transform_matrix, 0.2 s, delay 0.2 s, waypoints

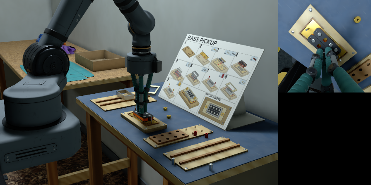R 462 177 56, 0 0 -100, 100 -4 0, 8. Base. Camera -104 -839 493, 46 83 -31, 88 -48 -1
matrix: 0.042 0.999 0.000 0.462 0.999 -0.042 0.000 0.177 0.000 0.000 -1.000 0.056; gripper: 0.008
base: 0.000 0.000 0.000

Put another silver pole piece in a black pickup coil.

matrix: 0.041 0.999 -0.005 0.462 0.999 -0.041 0.004 0.177 0.003 -0.005 -1.000 0.047; gripper: 0.000
base: 0.000 0.000 0.001
